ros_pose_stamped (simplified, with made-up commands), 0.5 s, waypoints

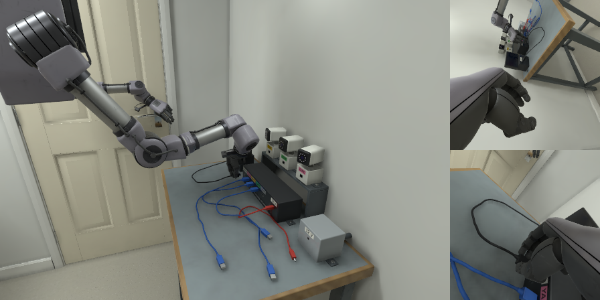R 570 -166 55, 9 4 -100, 19 98 5, 14, tips 15 33 124, 22 61 125, 5 61 126, -12 43 56, -28 40 51. L 488 424 152, 58 0 -81, -19 97 -13, 29, tips 15 -25 124, 22 -69 125, 5 -69 125, -11 -40 66, -27 -38 59. Base. Camera 98 -920 514, 46 81 -37, 87 -49 0
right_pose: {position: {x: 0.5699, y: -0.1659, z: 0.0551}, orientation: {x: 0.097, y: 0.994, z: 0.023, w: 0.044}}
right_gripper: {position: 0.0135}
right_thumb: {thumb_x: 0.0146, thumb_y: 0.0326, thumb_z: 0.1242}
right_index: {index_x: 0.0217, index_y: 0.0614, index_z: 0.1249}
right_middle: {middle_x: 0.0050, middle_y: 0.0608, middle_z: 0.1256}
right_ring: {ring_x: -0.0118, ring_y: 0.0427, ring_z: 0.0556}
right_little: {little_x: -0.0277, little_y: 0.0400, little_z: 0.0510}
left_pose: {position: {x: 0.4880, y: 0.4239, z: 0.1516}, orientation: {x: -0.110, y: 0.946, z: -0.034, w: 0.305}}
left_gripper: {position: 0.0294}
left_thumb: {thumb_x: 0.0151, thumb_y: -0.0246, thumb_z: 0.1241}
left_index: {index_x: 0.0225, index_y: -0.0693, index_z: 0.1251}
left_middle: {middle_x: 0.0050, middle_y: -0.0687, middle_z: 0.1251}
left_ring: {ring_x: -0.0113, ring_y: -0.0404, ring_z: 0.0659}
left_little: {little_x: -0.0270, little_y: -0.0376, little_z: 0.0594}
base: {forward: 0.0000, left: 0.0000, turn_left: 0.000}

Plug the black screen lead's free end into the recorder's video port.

right_pose: {position: {x: 0.5749, y: -0.1671, z: 0.0548}, orientation: {x: 0.098, y: 0.994, z: 0.023, w: 0.046}}
right_gripper: {position: 0.0000}
right_thumb: {thumb_x: 0.0198, thumb_y: 0.0711, thumb_z: 0.1046}
right_index: {index_x: 0.0207, index_y: 0.0424, index_z: 0.1172}
right_middle: {middle_x: 0.0050, middle_y: 0.0408, middle_z: 0.1155}
right_ring: {ring_x: -0.0117, ring_y: 0.0427, ring_z: 0.0555}
right_little: {little_x: -0.0275, little_y: 0.0401, little_z: 0.0509}
left_pose: {position: {x: 0.4880, y: 0.4240, z: 0.1517}, orientation: {x: -0.109, y: 0.946, z: -0.034, w: 0.304}}
left_gripper: {position: 0.0293}
left_thumb: {thumb_x: 0.0153, thumb_y: -0.0251, thumb_z: 0.1244}
left_index: {index_x: 0.0226, index_y: -0.0693, index_z: 0.1251}
left_middle: {middle_x: 0.0050, middle_y: -0.0685, middle_z: 0.1254}
left_ring: {ring_x: -0.0115, ring_y: -0.0406, ring_z: 0.0653}
left_little: {little_x: -0.0273, little_y: -0.0377, little_z: 0.0592}
